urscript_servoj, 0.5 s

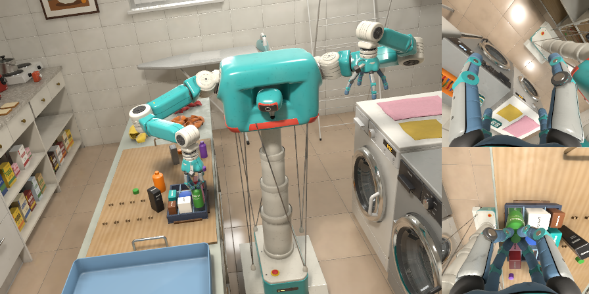R joints 44 70 -45 111 -102 91 1, 416 -359 155, 2 -1 -100, -70 -72 0, 12, tips 0 -12 123, 13 0 123, 0 14 123, -13 0 123. L joints 76 81 -34 119 -62 115 -25, 328 322 422, 0 0 -100, 0 -100 0, 126, tips 0 73 123, 73 0 123, 0 -73 123, -73 0 123. Torso joints 561. Base. Camera 1693 -226 996, -88 -1 -47, 5 99 -12
servoj([0.7740, 1.2229, -0.7877, 1.9376, -1.7739, 1.5901, 0.0120]) # right
rq_move(230) # right
set_thumb([0.000, -0.012, 0.123]) # right
set_index([0.013, 0.000, 0.123]) # right
set_middle([0.000, 0.014, 0.123]) # right
set_ring([-0.013, 0.000, 0.123]) # right
servoj([1.3282, 1.4100, -0.5900, 2.0843, -1.0805, 2.0115, -0.4396]) # left
rq_move(0) # left
set_thumb([0.000, 0.073, 0.123]) # left
set_index([0.073, 0.000, 0.123]) # left
set_middle([0.000, -0.073, 0.123]) # left
set_ring([-0.073, 0.000, 0.123]) # left
set_torso([0.561])
set_base([0.000, 0.000, 0.0000])

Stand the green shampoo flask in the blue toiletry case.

servoj([0.7595, 1.2165, -0.7968, 1.9341, -1.7927, 1.5732, 0.0101]) # right
rq_move(255) # right
set_thumb([0.000, -0.003, 0.118]) # right
set_index([0.000, 0.000, 0.115]) # right
set_middle([0.000, 0.000, 0.115]) # right
set_ring([0.000, 0.000, 0.115]) # right
set_base([0.000, 0.000, -0.0001])
